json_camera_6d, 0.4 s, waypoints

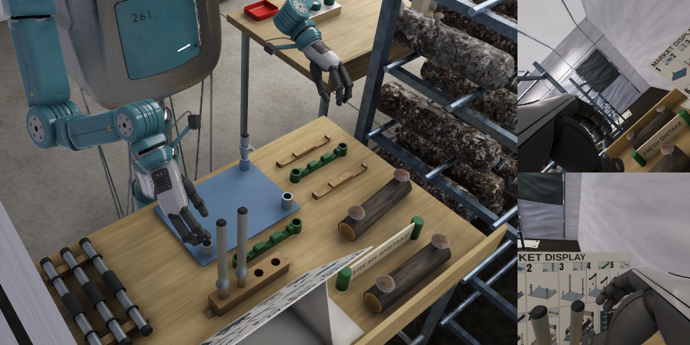R -106 95 1012, 47 62 63, 3 71 -71, 42, tips 15 18 124, 24 75 125, 7 75 125. L 177 -175 1279, 26 89 37, -57 -17 81, 36, tips 15 -21 124, 24 -72 125, 6 -72 125. Base. Camera 1066, 3 -71 -70
{"right": {"position": [-0.106, 0.095, 1.012], "rotation": [0.883, -0.349, -0.316, 0.026, 0.706, -0.707], "gripper": 0.042, "thumb": [0.015, 0.018, 0.124], "index": [0.024, 0.075, 0.125], "middle": [0.007, 0.075, 0.125]}, "left": {"position": [0.177, -0.175, 1.279], "rotation": [-0.781, 0.420, -0.463, -0.568, -0.167, 0.806], "gripper": 0.036, "thumb": [0.015, -0.021, 0.124], "index": [0.024, -0.072, 0.125], "middle": [0.006, -0.072, 0.125]}, "base": [0.000, 0.000, 0.000]}

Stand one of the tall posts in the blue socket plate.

{"right": {"position": [-0.075, 0.135, 1.055], "rotation": [0.882, -0.350, -0.315, 0.027, 0.705, -0.708], "gripper": 0.042, "thumb": [0.015, 0.018, 0.124], "index": [0.024, 0.075, 0.125], "middle": [0.007, 0.075, 0.125]}, "left": {"position": [0.177, -0.175, 1.279], "rotation": [-0.781, 0.420, -0.463, -0.567, -0.166, 0.806], "gripper": 0.036, "thumb": [0.015, -0.020, 0.124], "index": [0.024, -0.072, 0.125], "middle": [0.006, -0.072, 0.125]}, "base": [0.000, 0.000, 0.000]}
